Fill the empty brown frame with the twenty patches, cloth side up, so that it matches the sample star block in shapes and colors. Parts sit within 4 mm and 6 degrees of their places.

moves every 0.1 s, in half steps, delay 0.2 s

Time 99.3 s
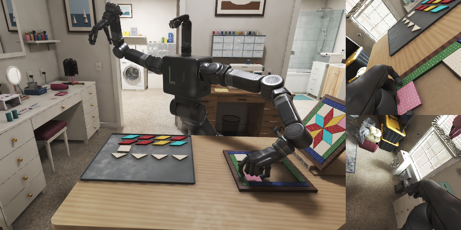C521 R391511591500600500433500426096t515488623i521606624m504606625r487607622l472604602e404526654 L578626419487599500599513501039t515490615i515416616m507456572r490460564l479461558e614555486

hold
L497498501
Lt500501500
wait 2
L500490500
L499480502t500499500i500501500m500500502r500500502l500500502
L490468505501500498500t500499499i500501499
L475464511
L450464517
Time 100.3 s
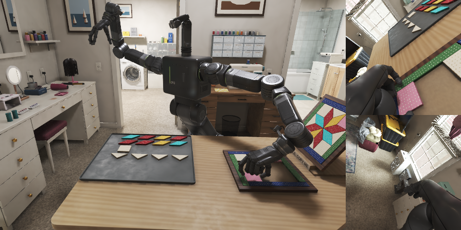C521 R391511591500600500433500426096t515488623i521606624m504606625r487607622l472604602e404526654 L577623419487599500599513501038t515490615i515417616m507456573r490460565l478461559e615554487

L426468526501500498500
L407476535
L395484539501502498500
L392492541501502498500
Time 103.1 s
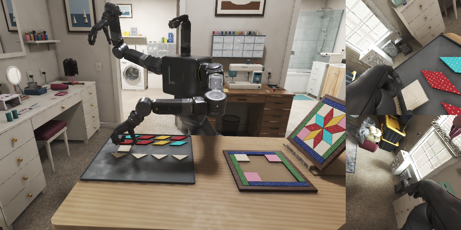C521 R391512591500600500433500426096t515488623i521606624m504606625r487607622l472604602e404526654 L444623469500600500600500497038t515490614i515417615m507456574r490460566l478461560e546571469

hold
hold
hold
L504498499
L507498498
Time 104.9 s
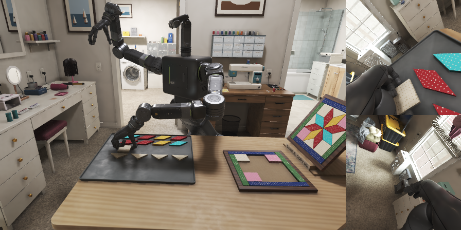C521 R391512591500600500433500425096t515488623i521606624m504606625r487607622l472604602e404526654 L445628471500600500600500496038t515490614i515417615m507456574r490460566l478461560e546574470

Lt501495494
Lt500500501i500500501
Lt499498503i500503502m500500499r500500499l501500499
Lt499497503i500505502m500500497r500500497l501500497
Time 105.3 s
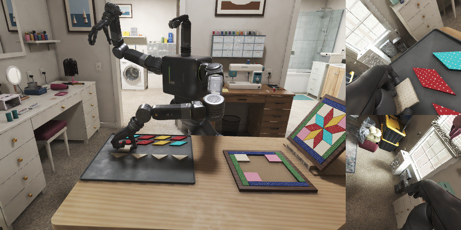C521 R391512591500600500433500426096t515488623i521606624m504606625r487607622l472604602e404526654 L445629471500600500600500496033t516486608i516419609m507456574r490460566l478461560e546574470

Lt500496500i501506499
L503496499t500496499m500500497r500500497l501500497
L503490499m500500497r500500497l500500498
L502478501i500504499m500500497l500500498
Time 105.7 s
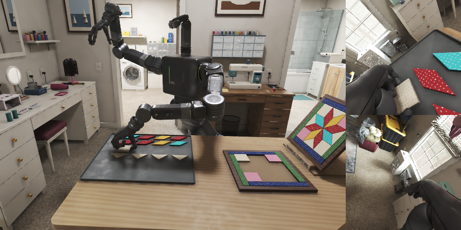C521 R391512591500600500433500426096t515488623i521606624m504606625r487607622l472604602e404526654 L445629471500600500600500496033t515487611i516421611m507456571r490460563l479461556e546574470

L504468499m500500497r500500497l500499498e502480494
L514462496500496500500
L528458492500492500500m500500497r500499498l500499498
L551460485499486502500
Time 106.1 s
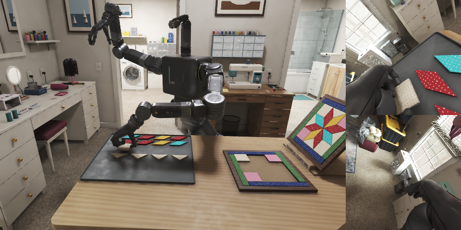C521 R391512591500600500433500425096t515488623i521606624m504606625r487607622l472604602e405526654 L445625471500600500600500497033t515487611i515421611m507456567r490460560l479460554e547571469

L573466477499482502500
L593476472499476502500m500499499r500499499l500499499
L605482469501472503500
L612490467501470503500
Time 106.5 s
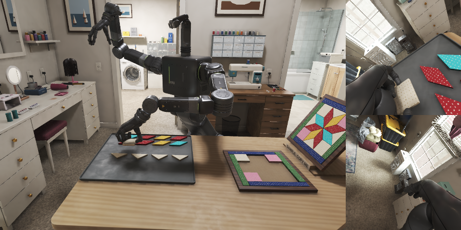C521 R391512591500600500433500425096t515488623i521606624m504606625r487607622l472604602e404526654 L459617467499600499599501510033t515487610i515421611m507456565r490459558l478459552e562567468

L610496466499470502500e606478516
L610500466499472502500
L608498466499472502500
L607500468500470500500
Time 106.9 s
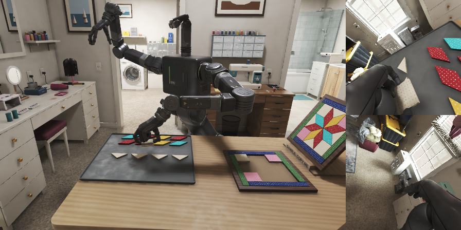C521 R391512591500600500433500425096t515488623i521606624m504606625r487607622l472604602e405526654 L481616460497600499595504531034t515487610i515421611m507455564r490458558l478459552e584563471

L610500466500470500500
L610498466499470502500
L610498466499470502500
L607500468499472502500
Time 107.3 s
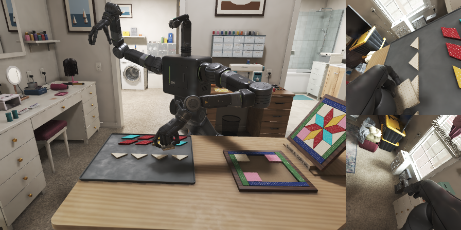C521 R391512591500600500433500425096t515488623i521606624m504606625r487607622l472604602e404526654 L501616454496600498588504548034t515487610i515421611m507455564r490458558l478459552e604558479

L608500466499472502500
L608500466500470500500
L608500466498470499500
L608500466498470499500
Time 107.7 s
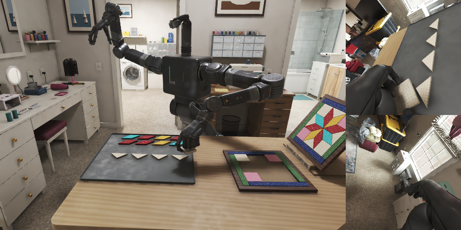C521 R391511591500600500433500425096t515488623i521606624m504606625r487607622l472604602e404526654 L523616447495600496576506565034t515487610i515421611m507455564r490458558l478459552e618550490

L607498468497470501500e543468556
L607498468497470501500
L606498465497470501500
L606500465498472499500
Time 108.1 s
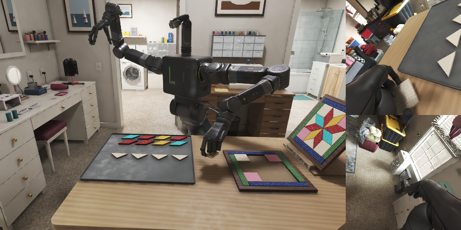C521 R391511591500600500433500425096t515488623i521606624m504606625r487607622l472604602e405526654 L549615439495600493557508581034t515487610i515421611m507455564r490458558l478459552e627543502

L606500465498470499500
L605500467497470501500
L605500467497470501500
L606498465498470499500e510488526
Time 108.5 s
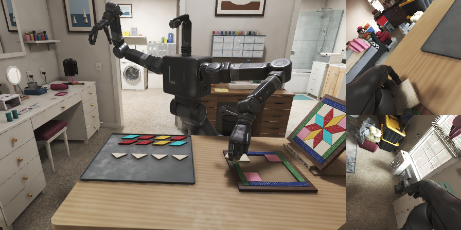C521 R391511591500600500433500425096t515488623i521606624m504606625r487607622l472604602e405526654 L568616433496600491541510591034t515487610i515421611m507455564r490458558l478459552e631537510

L606498465498470499500e510494522
L603502466498470499500e507498517
L602506466498472499500e503496509
L594516470498474499500e500502500
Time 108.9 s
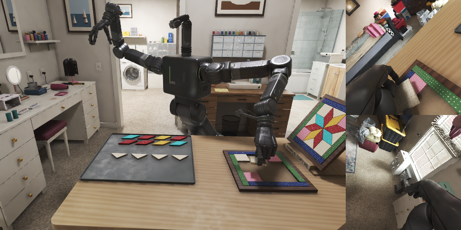C521 R391511591500600500433500425096t515488623i521606624m504606625r487607622l472604602e405526654 L591616426498599489521511597034t515487610i515421611m507455564r490458558l478459552e633535515

L583520472498476499500e501506498
L557526481498484499500e500514494
L533528488498490499500
L515520494
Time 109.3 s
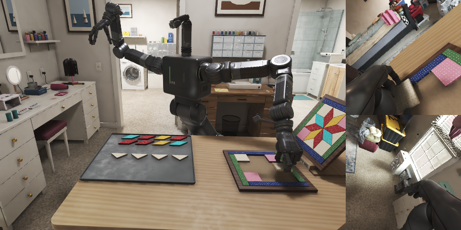C521 R392511591500600500433500425096t515488623i521606624m504606625r487607622l472604602e404526654 L611620420499599488502512599034t515487610i515421611m507455564r490458558l478459552e633537514

hold
L498498499
hold
hold
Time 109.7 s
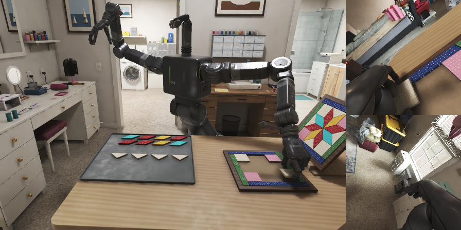C521 R392511591500600500433500426096t515488623i521606624m504606625r487607622l472604602e404526654 L613623419500599487501513599034t515487610i515421611m507455564r490458558l478459552e633538513

hold
L496498499
L494498498
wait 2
Lt501495499
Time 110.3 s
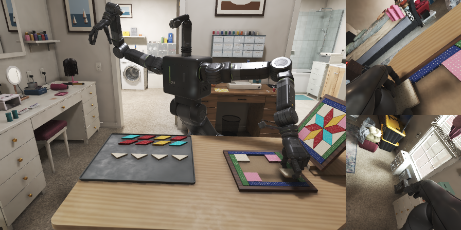C521 R392511591500600500433500426096t515488623i521606624m504606625r487607622l472604602e404526654 L612623419500599487501513599034t515487610i515421611m507455564r490458558l478459552e633538513

hold
L496502501500498500500
L497506503
L496510505500496500500
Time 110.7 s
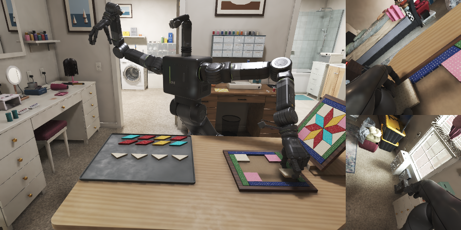C521 R392511591500600500433500426096t515488623i521606624m504606625r487607622l472604602e404526654 L612623419500599487500513599033t515486610i515420611m507455564r490458558l478459552e633538513

L497512503
L497512501
L498510499
L498508499
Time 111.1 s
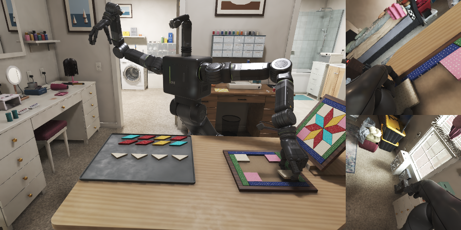C521 R392511591500600500433500426096t515488623i521606624m504606625r487607622l472604602e404526654 L612626420500599487498513599033t516486610i515420611m507455564r490458558l478459552e633540513

L500506500
hold
L503500499
Lt500498500i500502500
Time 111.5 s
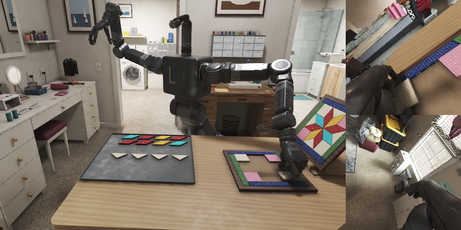C521 R392511591500600500433500426096t515488623i521606624m504606625r487607622l472604602e404526654 L612627420500599487498513599033t516486610i515420611m507455564r490458558l478459552e633541513

L501496498t500499500i500501500
L498494499t500501501i500499501
L498492499t499501503i500499503
L497494497t499502504i500498504
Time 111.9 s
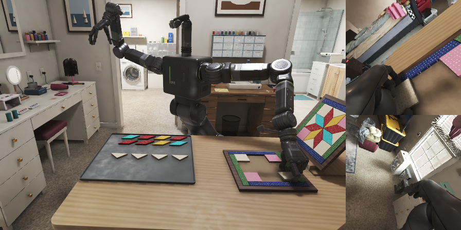C521 R392511591500600500433500426096t515488623i521606624m504606625r487607622l472604602e404526654 L613627420500599487499513599035t515488611i515419612m507455564r490458558l478459552e633540513

L497496495
L498498493t501501502i500499502m500500502r500501502l500501501
L498498493t501501501i500499501m500501505l500500503
L498498493m500500506l500501503
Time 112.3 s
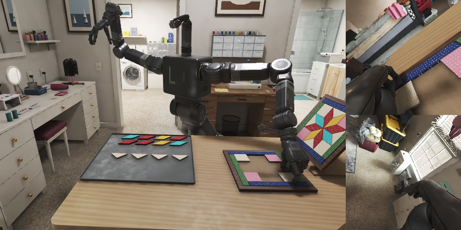C521 R392511591500600500433500425096t515488623i521606624m504606625r487607622l472604602e404526654 L613626419500599487498513599038t515489615i515417616m507455565r490459559l478459553e633540512

Lt500501500m500501505r500500502l500500503
hold
Lr500500502
Lt500499501r500500502
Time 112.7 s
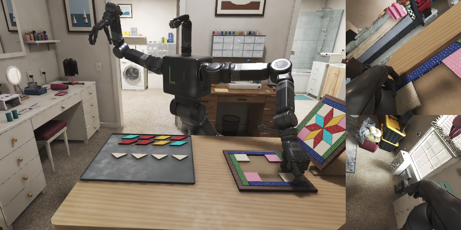C521 R391511591500600500433500426096t515488623i521606624m504606625r487607622l472604602e404526654 L613626418500599487499513599039t515491615i515417616m507457571r490459561l478459556e633540512

L498496499r500500502l501501501
L497488501
L494478504t501495493i501504493m499500503r500501503l501501503
L485468506
L467464506502500501500t501496493i501504493
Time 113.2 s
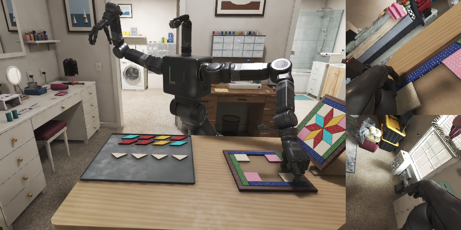C521 R392511591500600500433500426096t515488623i521606624m504606625r487607622l472604602e404526654 L613625418500599487499513599038t515490615i515417616m507457571r490459563l479460557e633539513

L442466511t501496496i501504497
L419470516502502501500t500499499i499500500
L401478518t500496499i500503499m500500499r500499499l500500499
L390486521502502501500t500499500i500501500m501500500r500500501l500500501
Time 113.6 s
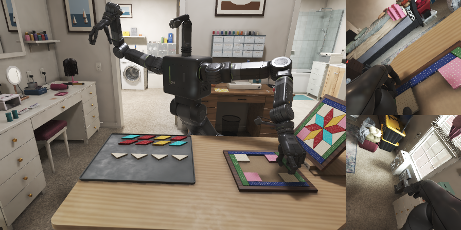C521 R392511591500600500433500426096t515488623i521606624m504606625r487607622l472604602e404526654 L605618420500599488499512599029t516484607i516423608m506457574r490460566l479461559e633538514

L386494522504502499500t501497500i501503499m500500499r499500500l500500499
L388498520t501500500i500501500m500500501r500500501l500500501
L388500520
L388500522502500501500
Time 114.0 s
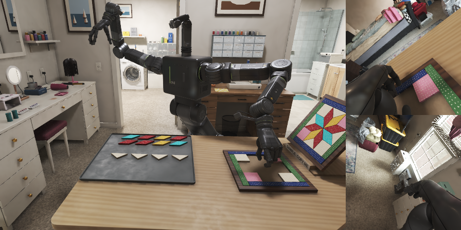C521 R391511591500600500433500426096t515488623i521606624m504606625r487607622l472604602e404526654 L580616425500599490500510599025t516481607i517425607m506457574r490460566l479461559e631541508

L388500522504502501500
L388498522
L390498521503502499500
L388498522
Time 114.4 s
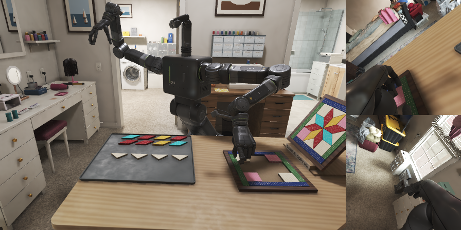C521 R391511591500600500433500426096t515488623i521606624m504606625r487607622l472604602e404526654 L560616430499600491501509600026t517482607i516425607m506457575r491460566l479461560e624547497

L388500522504502499500
L390500521
L392500522e419528440
L389498523502500501500e414522442
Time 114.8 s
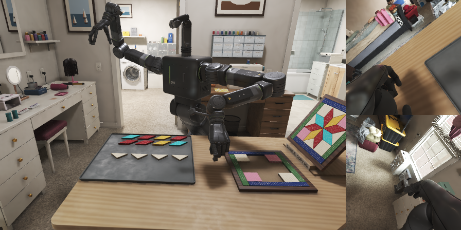C521 R391511591500600500433500426096t515488623i521606624m504606625r487607622l472604602e404526654 L534616435500600493502507600026t517482607i516425607m506457575r491460566l479461560e611554484

L388498522502502501500
L389500523503502499500
L389498523503502499500
L391498524
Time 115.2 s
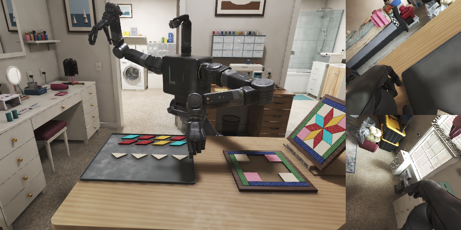C521 R391512591500600500433500426096t515488623i521606624m504606625r487607622l472604602e404526654 L512616440500600495502505600026t517482607i516425607m506457575r491460566l479461560e591559473

L391500524502500501500e397514475
L391498524504500501500
L392498522
L394498522502502501500
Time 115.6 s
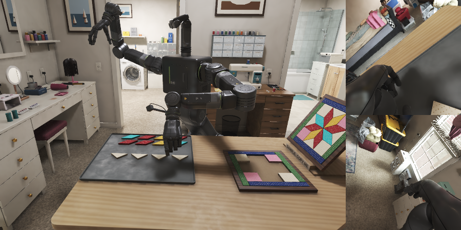C521 R391512591500600500433500426096t515488623i521606624m504606625r487607622l472604602e404526654 L489616444500600497503503600026t517482607i516425607m506457575r491460566l479461560e569563467

L391498524
L391498524502502501500e389502512
L392502522e393500520
L396508521502502501500e399502526
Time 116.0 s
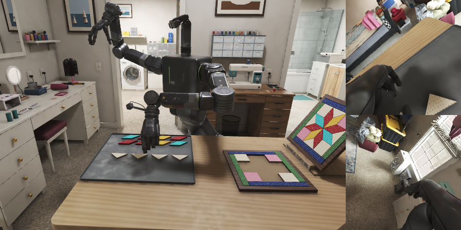C521 R391512591500600500433500426096t515488623i521606624m504606625r487607622l472604602e404526654 L469616449500600498504502600026t517482607i516425607m506457575r491460566l479461560e546565468

L407518520
L425524518
L450530511
L475530507
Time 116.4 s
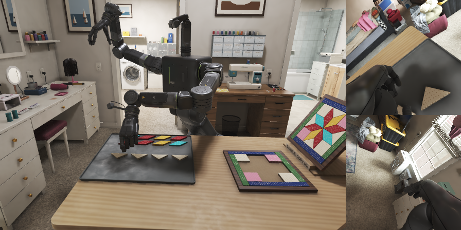C521 R390512591500600500433500426096t515488623i521606624m504606625r487607622l472604602e404526654 L448618453500600500504500600026t517482607i516425607m506457575r491460566l479461560e527566474

L493518502501500503500
hold
hold
L502498501
